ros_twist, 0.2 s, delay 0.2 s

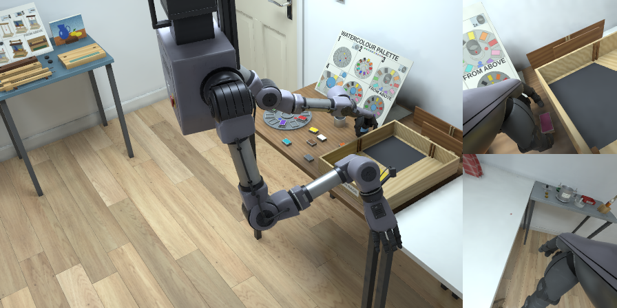R 439 -401 129, 25 23 -94, -2 -97 -24, 96, tips 15 -12 123, 26 105 124, 5 106 125, -16 106 122, -40 102 103. L 679 176 30, 6 -25 -97, -96 -27 1, 33, tips 15 -13 124, 23 -79 126, 5 -43 74, -11 -40 66, -27 -37 59. Base. Camera -222 -1359 1307, 17 77 -61, 96 -28 -8

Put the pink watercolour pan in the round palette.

right_twist: {linear: {x: 0.000, y: 0.000, z: 0.000}, angular: {x: 0.00, y: 0.00, z: 0.00}}
right_gripper: {position: 0.096}
right_thumb: {thumb_x: 0.000, thumb_y: 0.000, thumb_z: 0.000}
right_index: {index_x: 0.000, index_y: 0.000, index_z: 0.000}
right_middle: {middle_x: 0.000, middle_y: 0.000, middle_z: 0.000}
right_ring: {ring_x: 0.000, ring_y: 0.000, ring_z: 0.000}
right_little: {little_x: 0.000, little_y: 0.000, little_z: 0.000}
left_twist: {linear: {x: -0.003, y: -0.003, z: -0.011}, angular: {x: 0.00, y: 0.00, z: 0.00}}
left_gripper: {position: 0.023}
left_thumb: {thumb_x: 0.000, thumb_y: -0.014, thumb_z: 0.000}
left_index: {index_x: 0.003, index_y: 0.021, index_z: 0.000}
left_middle: {middle_x: 0.000, middle_y: 0.000, middle_z: 0.000}
left_ring: {ring_x: 0.000, ring_y: 0.000, ring_z: 0.000}
left_little: {little_x: 0.000, little_y: 0.000, little_z: 0.000}
cmd_vel: {linear: {x: 0.000, y: 0.000}, angular: {z: 0.00}}
